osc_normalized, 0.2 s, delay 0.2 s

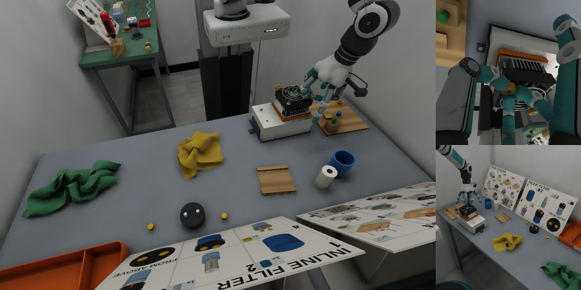R 500 160 151, -20 -21 -96, -57 -77 29, 15, tips 0 -13 130, 89 -29 145, 9 13 133, -9 13 133, -90 -29 145. Base. Camera 979 -234 578, -64 9 -76, 20 98 -6

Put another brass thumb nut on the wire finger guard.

[0.002, -0.001, 0.000, -0.008, -0.003, -0.018, 1.00, 0.000, -0.005, 0.008, 0.000, 0.000, 0.000, 0.000, 0.000, 0.000, 0.000, -0.006, -0.006, 0.000, 0.000, 0.000, 0.000, 0.000, 0.000]
